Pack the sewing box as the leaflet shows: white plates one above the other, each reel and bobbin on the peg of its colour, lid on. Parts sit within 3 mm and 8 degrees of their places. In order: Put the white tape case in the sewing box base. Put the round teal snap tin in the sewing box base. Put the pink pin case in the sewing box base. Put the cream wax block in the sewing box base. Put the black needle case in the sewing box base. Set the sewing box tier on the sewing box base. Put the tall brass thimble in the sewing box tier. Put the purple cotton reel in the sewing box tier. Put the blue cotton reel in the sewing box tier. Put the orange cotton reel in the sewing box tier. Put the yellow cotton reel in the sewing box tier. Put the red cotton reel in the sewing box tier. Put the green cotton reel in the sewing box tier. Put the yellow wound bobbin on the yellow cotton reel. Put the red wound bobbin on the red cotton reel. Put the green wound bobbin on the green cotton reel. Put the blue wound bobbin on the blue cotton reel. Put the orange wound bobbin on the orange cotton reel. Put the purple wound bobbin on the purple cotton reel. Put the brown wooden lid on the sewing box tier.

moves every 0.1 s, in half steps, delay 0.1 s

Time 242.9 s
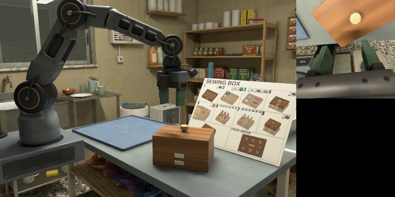C510 R519546471500600500572500431060e439468476

R473500500
R492500500
hold
hold
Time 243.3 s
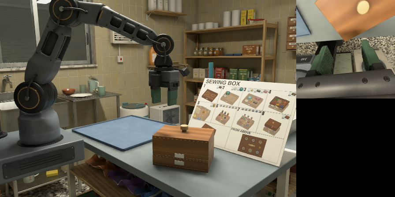C510 R516546471500600500572500431060e436467476

hold
hold
hold
hold
